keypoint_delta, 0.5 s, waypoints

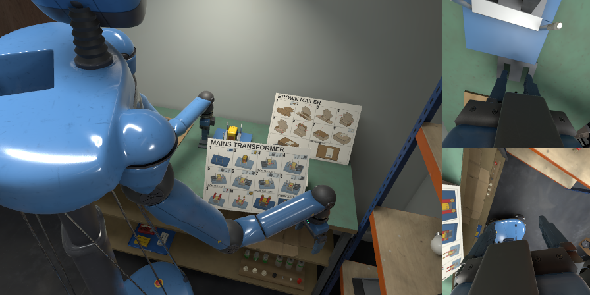R 344 955 628, 0 100 0, 38 0 -93, 94. L -40 1022 1281, 0 100 0, -17 0 -98, 38. Base. Camera 1936, 3 65 76, 100 -4 0

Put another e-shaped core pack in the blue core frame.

R500500500 L499542501501499499500500499 B500500500
